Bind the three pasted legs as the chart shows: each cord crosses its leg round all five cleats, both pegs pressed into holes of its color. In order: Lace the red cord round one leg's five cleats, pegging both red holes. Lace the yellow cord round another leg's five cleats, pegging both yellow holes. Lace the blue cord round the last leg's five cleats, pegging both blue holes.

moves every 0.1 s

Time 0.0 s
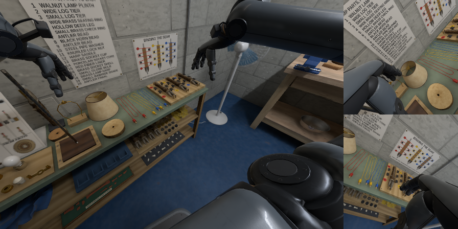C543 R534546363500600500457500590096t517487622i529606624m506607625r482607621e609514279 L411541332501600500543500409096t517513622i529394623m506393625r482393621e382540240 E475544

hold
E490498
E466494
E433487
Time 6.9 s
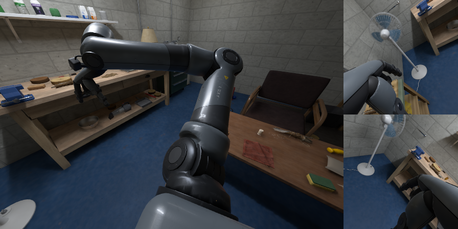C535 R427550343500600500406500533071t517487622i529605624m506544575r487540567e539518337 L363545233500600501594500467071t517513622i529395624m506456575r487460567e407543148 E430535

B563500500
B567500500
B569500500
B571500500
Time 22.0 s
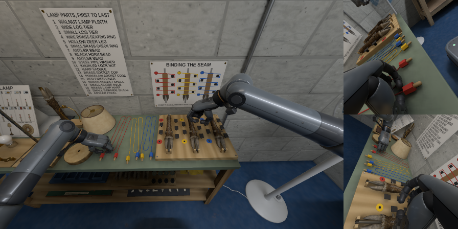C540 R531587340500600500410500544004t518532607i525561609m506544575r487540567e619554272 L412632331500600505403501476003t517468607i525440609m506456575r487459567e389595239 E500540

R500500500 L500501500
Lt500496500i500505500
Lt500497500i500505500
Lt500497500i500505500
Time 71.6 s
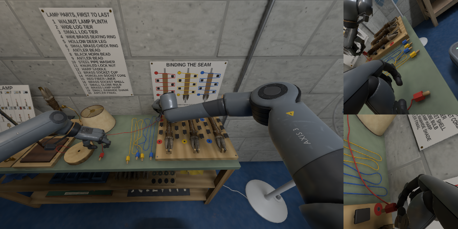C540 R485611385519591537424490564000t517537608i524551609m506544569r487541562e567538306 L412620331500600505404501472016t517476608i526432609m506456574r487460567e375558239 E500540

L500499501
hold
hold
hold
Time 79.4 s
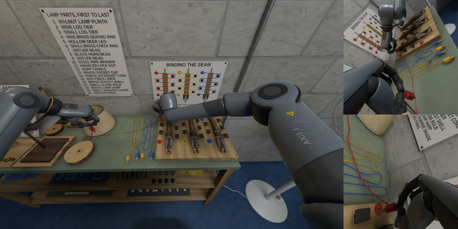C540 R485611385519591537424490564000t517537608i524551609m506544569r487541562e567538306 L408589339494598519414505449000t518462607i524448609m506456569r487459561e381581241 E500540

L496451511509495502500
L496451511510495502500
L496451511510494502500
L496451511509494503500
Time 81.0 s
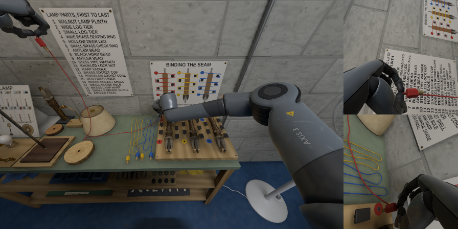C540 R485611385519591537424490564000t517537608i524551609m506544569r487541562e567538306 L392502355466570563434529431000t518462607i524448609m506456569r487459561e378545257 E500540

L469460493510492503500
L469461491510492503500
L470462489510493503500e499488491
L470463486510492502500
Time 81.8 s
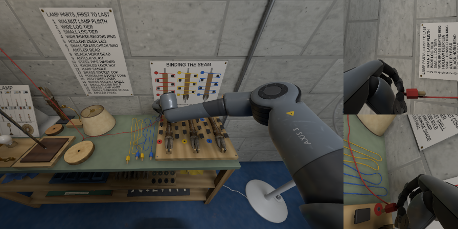C540 R485611385519591537424490564000t517537608i524551609m506544569r487541562e567538306 L365469343446547569448545428000t518462607i524448609m506456569r487459561e378534251 E500540

L472465477509492502500
L472467476509492502500
L472468474509492503500
L472470472509492503500
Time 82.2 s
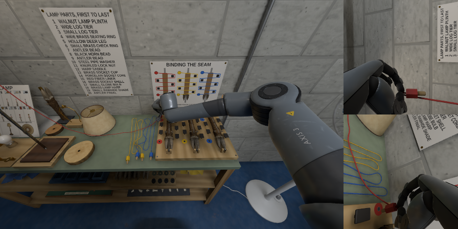C540 R485611385519591537424490564000t517537608i524551609m506544569r487541562e567538306 L352455332436536568454553429000t518462607i524448609m506456569r487459561e379530248 E500540

L474472472508492502500
L476475472507492502500
L479478473507493501500
L481480475506494501500
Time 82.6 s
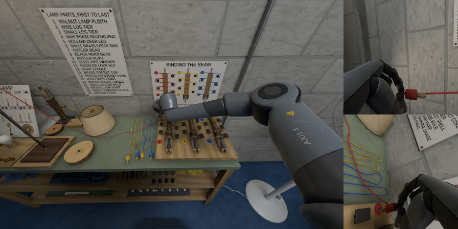C540 R485611385519591537424490564000t517537608i524551609m506544569r487541562e567538306 L341444320429528564461560430000t518462607i524448609m506456569r487459561e379527244 E500540

L481481476505494501500
L482482475505494502500
L486485479505495501500
L490489486504496501500
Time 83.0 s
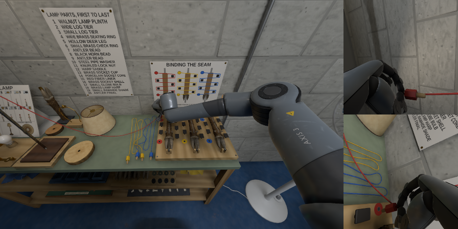C540 R485611385519591537424490564000t517537608i524551609m506544569r487541562e567538307 L334438310424523560465564432000t518462607i524448609m506456569r487459561e379524240 E500540

L494494493
R500500500
hold
L501500500
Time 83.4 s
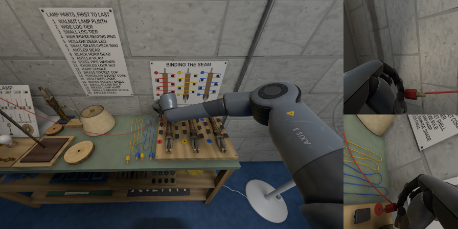C540 R485611385519591537424490564000t517537608i524551609m506544569r487541562e567538306 L333437309423522560466565432000t518462607i524448609m506456569r487459561e380523239 E500540

hold
hold
hold
hold
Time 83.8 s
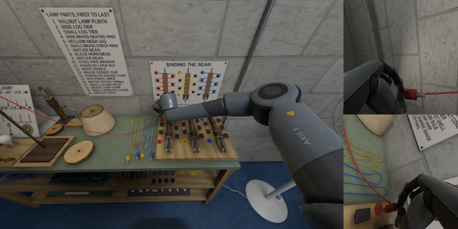C540 R485611385519591537424490564000t517537608i524551609m506544569r487541562e567538306 L333437309423522559466565432000t518462607i524448609m506456569r487459561e380523240 E500540

hold
hold
hold
hold
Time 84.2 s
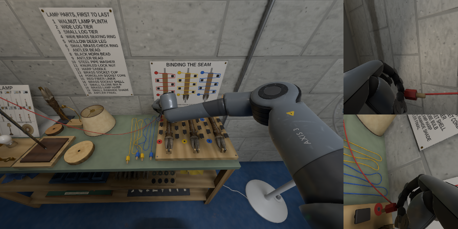C540 R485611385519591537424490564000t517537608i524551609m506544569r487541562e567538306 L333437309423522559466565432000t518462607i524448609m506456569r487459561e380523240 E500540

hold
hold
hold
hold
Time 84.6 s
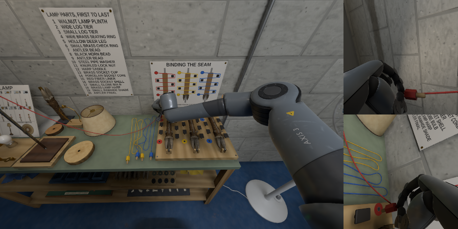C540 R485611385519591537424490564000t517537608i524551609m506544569r487541562e567538306 L333437309423522559466565432000t518462607i524448609m506456569r487459561e380523240 E500540

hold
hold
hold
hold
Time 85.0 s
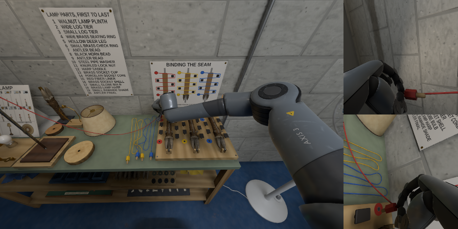C540 R485611385519591537424490564000t517537608i524551609m506544569r487541562e567538306 L333437309423522559466565432000t518462607i524448609m506456569r487459561e380523240 E500540

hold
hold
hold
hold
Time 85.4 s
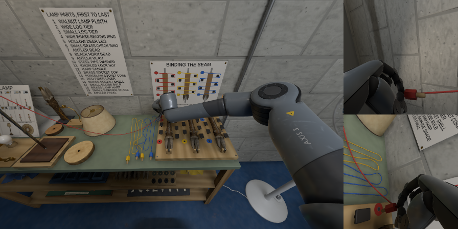C540 R485611385519591537424490564000t517537608i524551609m506544569r487541562e567538306 L333437309423522559466565432000t518462607i524448609m506456569r487459561e380523240 E500540

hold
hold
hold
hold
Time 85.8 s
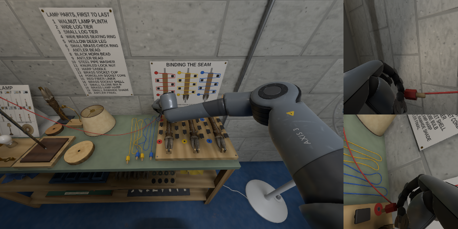C540 R485611385519591537424490564000t517537608i524551609m506544569r487541562e567538306 L333437309423522559466565432000t518462607i524448609m506456569r487459561e380523240 E500540

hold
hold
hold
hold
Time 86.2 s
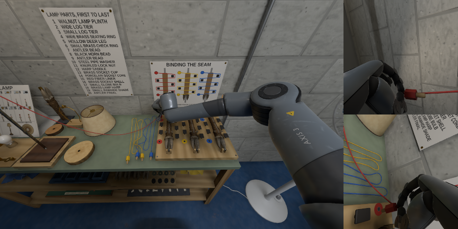C540 R485611385519591537424490564000t517537608i524551609m506544569r487541562e567538306 L333437309423522559466565432000t518462607i524448609m506456569r487459561e380523240 E500540

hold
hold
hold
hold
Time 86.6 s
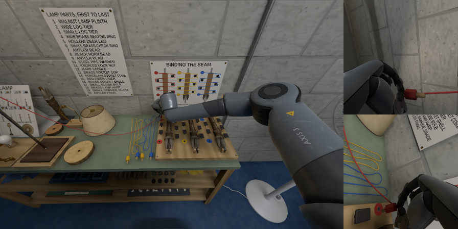C540 R485611385519591537424490564000t517537608i524551609m506544569r487541562e567538306 L333437309423522559466565432000t518462607i524448609m506456569r487459561e380523240 E500540

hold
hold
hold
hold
L497497494501499500500
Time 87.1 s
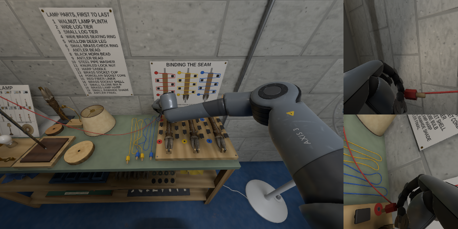C540 R485611385519591537424490564000t517537608i524551609m506544569r487541562e567538306 L333437309423522559466565432000t518462607i524448609m506456569r487459561e380523240 E500540

L493494488502498500500
L489490480503496500500
L486488475504495501500
L485487473505495501500
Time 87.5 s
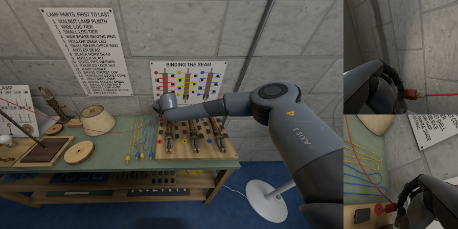C540 R485611385519591537424490564000t517537608i524551609m506544569r487541562e567538306 L330434303420520557469567433000t518462607i524448609m506456569r487459561e380522237 E500540

L485487473505494501500
L485488473505494501500
L486490473505495500500
L488491477504495500500
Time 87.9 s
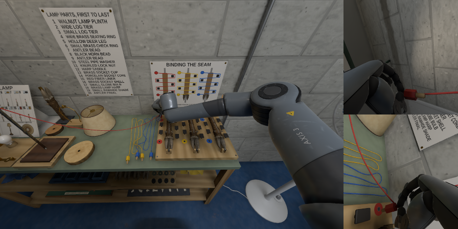C540 R485611385519591537424490564000t517537608i524551609m506544569r487541562e567538306 L322428289415514551474572436000t518462607i524448609m506456569r487459561e380520235 E500540

L492493484
L496497492501498500500
hold
L500500502
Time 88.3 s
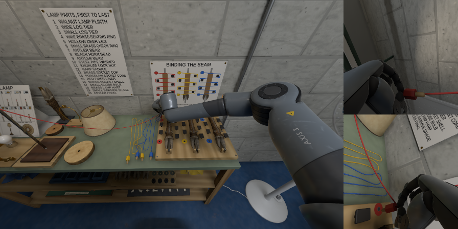C540 R485611385519591537424490564000t517537608i524551609m506544569r487541562e567538307 L320426285413513548476574437000t518462607i524448609m506456569r487459561e381520233 E500540

hold
hold
hold
hold
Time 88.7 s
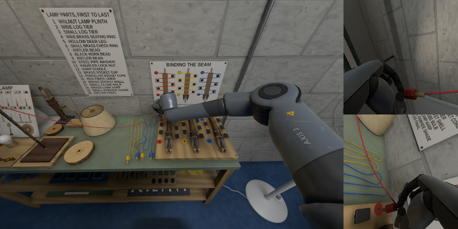C540 R485611385519591537424490564000t517537608i524551609m506544569r487541562e567538306 L320426285413513548476574437000t518462607i524448609m506456569r487459561e381519233 E500540

hold
hold
hold
hold
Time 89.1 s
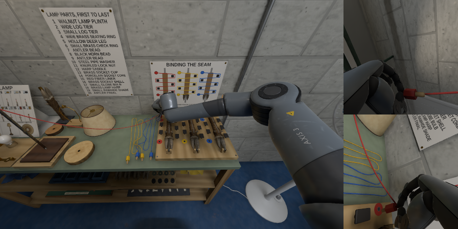C540 R485611385519591537424490564000t517537608i524551609m506544569r487541562e567538306 L320426285413513548476574437000t518462607i524448609m506456569r487459561e381519233 E500540

hold
hold
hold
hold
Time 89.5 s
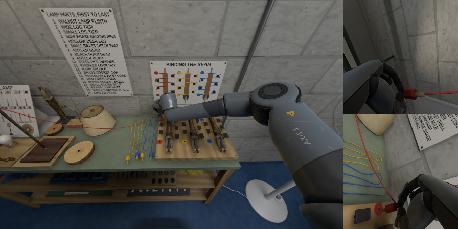C540 R485611385519591537424490564000t517537608i524551609m506544569r487541562e567538306 L320426285413513548476574437000t518462607i524448609m506456569r487459561e381519233 E500540

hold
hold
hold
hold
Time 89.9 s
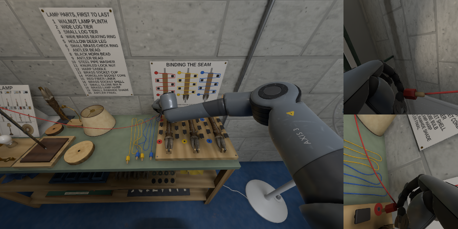C540 R485611385519591537424490564000t517537608i524551609m506544569r487541562e567538306 L320426285413513548476574437000t518462607i524448609m506456569r487459561e381519233 E500540

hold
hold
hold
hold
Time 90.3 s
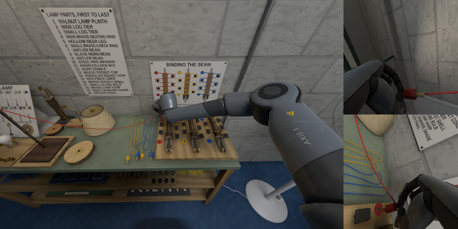C540 R485611385519591537424490564000t517537608i524551609m506544569r487541562e567538306 L320426285413513548476574437000t518462607i524448609m506456569r487459561e381519233 E500540

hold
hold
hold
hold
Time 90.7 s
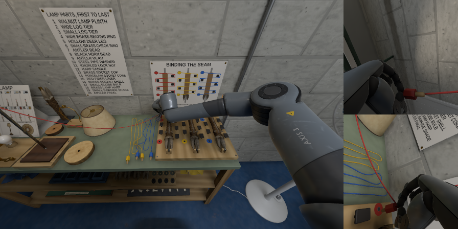C540 R485611385519591537424490564000t517537608i524551609m506544569r487541562e567538306 L320426285413513548476574437000t518462607i524448609m506456569r487459561e381519233 E500540

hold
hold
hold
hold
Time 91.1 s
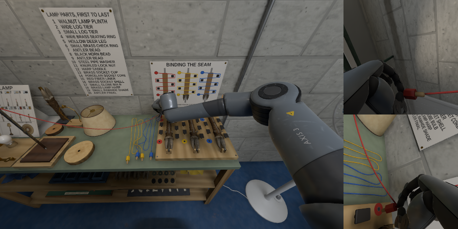C540 R485611385519591537424490564000t517537608i524551609m506544569r487541562e567538306 L320426285413513548476574437000t518462607i524448609m506456569r487459561e381519233 E500540

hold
R499502501
R498504501
R497506501
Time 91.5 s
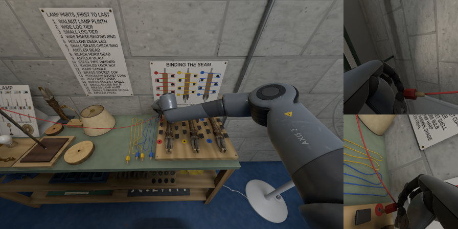C540 R484612385519591537424490564000t517537608i524551609m506544569r487541562e566539307 L320426285413513548476574437000t518462607i524448609m506456569r487459561e381519233 E500540

R496507502
R498506503
R500503502
R500502502
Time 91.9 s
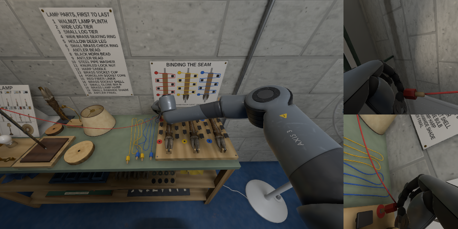C540 R484614386519591537424490564000t517537608i524551609m506544569r487541562e565540307 L320426285413513548476574437000t518462607i524448609m506456569r487459561e381519233 E500540

R500502502
R500503502
R500502502
R500502502
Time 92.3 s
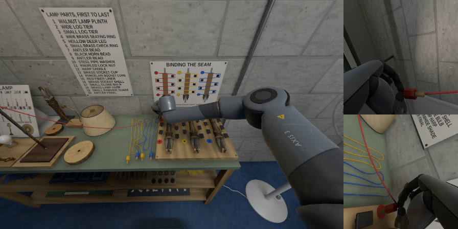C540 R483615387519591537424490564000t517537608i524551609m506544569r487541562e564541307 L320426285413513548476574437000t518462607i524448609m506456569r487459561e381519233 E500540

R501502502
R501502501
R500502501
R501501499
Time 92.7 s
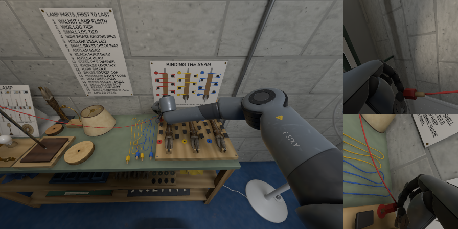C540 R483616388519591537424490564000t517537608i524551609m506544569r487541562e563542307 L320426285413513548476574437000t518462607i524448609m506456569r487459561e381519233 E500540

R502500497
R502499497
R503499498
R502500499
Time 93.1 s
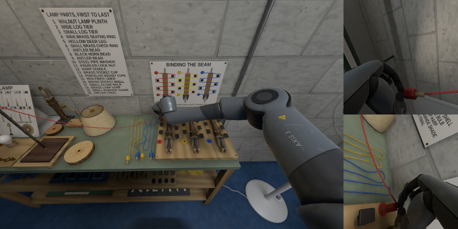C540 R485616387519591537424490564000t517537608i524551609m506544569r487541562e565542307 L320426285413513548476574437000t518462607i524448609m506456569r487459561e381519233 E500540

hold
hold
L500500499
hold
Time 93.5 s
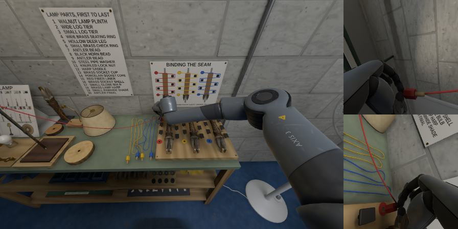C540 R485616386519591537424490564000t517537608i524551609m506544569r487541562e565542307 L320426285413513548476574437000t518462607i524448609m506456569r487459561e381519233 E500540

hold
hold
R500497500
R500495500e498493500
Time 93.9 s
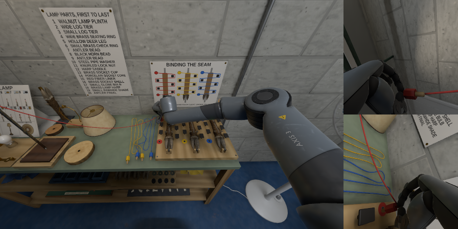C540 R484616386519591537424490564000t517537608i524551609m506544569r487541562e565542307 L320426285413513548476574437000t518462607i524448609m506456569r487459561e381519233 E500540

R500492500
R500491499
R502493497
R503495496
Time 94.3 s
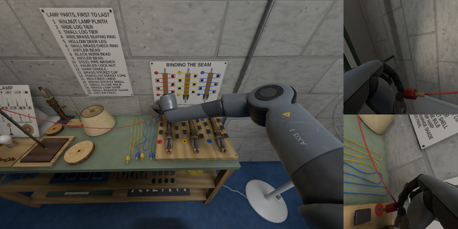C540 R485613386519591537424490564000t517537608i524551609m506544569r487541562e565539307 L320427285413513548476574437000t518462607i524448609m506456569r487459561e381520233 E500540

R504499495
R503501496
hold
hold
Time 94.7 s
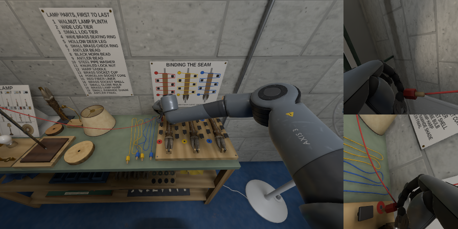C540 R486613384519591537424490564000t517537608i524551609m506544569r487541562e567539306 L320426285413513548476574437000t518462607i524448609m506456569r487459561e381520233 E500540

hold
hold
R499501500
R497502501
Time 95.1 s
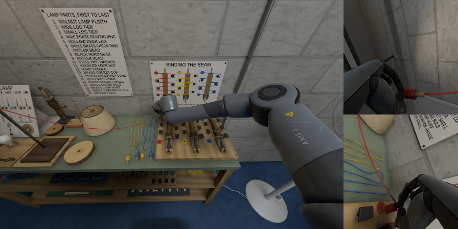C540 R485613385519591537424490564000t517537608i524551609m506544569r487541562e567539306 L320426285413513548476574437000t518462607i524448609m506456569r487459561e381520233 E500540

R495503502
R495503502
R497503502
R500502503
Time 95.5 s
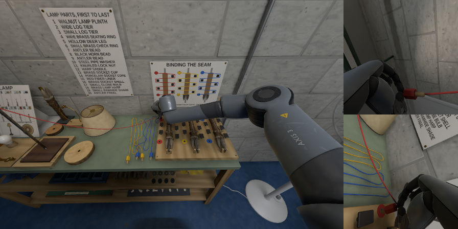C540 R484614386519591537424490564000t517537608i524551609m506544569r487541562e565540307 L320427285413513548476574437000t518462607i524448609m506456569r487459561e381520233 E500540

R501502502
R500502502
R500502502
R500502502
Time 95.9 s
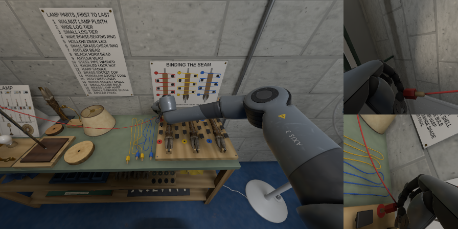C540 R484615387519591537424490564000t517537608i524551609m506544569r487541562e564541307 L320426285413513548476574437000t518462607i524448609m506456569r487459561e381520233 E500540

R500502501
R500502501
R500502501
R500502501
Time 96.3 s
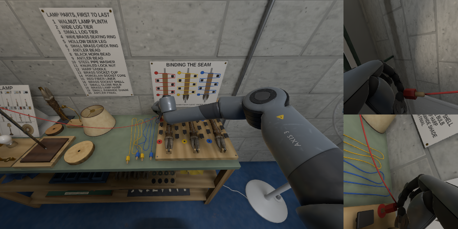C540 R484616387519591537424490564000t517537608i524551609m506544569r487541562e564542307 L320426285413513548476574437000t518462607i524448609m506456569r487459561e381520233 E500540

R501502501
R501502501
R501501499
R501500497
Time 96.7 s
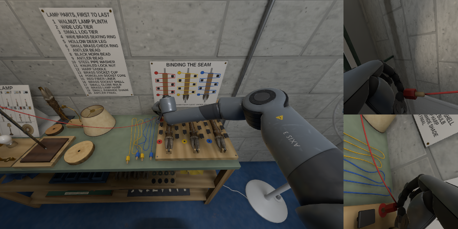C540 R484617387519591537424490564000t517537608i524551609m506544569r487541562e564542307 L320426285413513548476574437000t518462607i524448609m506456569r487459561e381520233 E500540

R502500498
R502500499
hold
hold
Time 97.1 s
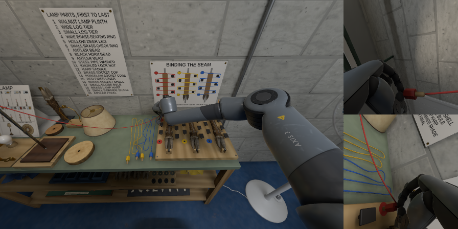C540 R484617387519591537424490564000t517537608i524551609m506544569r487541562e565542307 L320426285413513548476574437000t518462607i524448609m506456569r487459561e381520233 E500540

hold
hold
hold
R500501500
